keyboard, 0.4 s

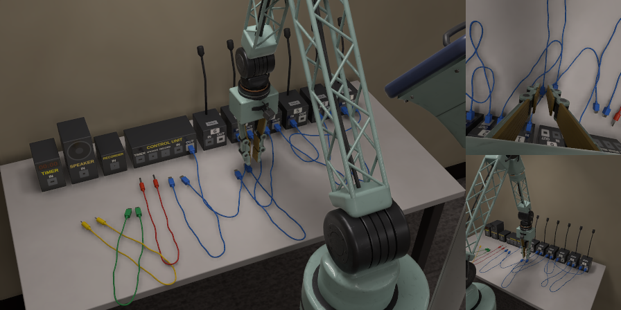R 61 1240 1435, 0 100 1, -90 0 -44, 21. Base. Camera 1317, 0 65 76, 100 0 0

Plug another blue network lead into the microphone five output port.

> d4 f46 s7 q1
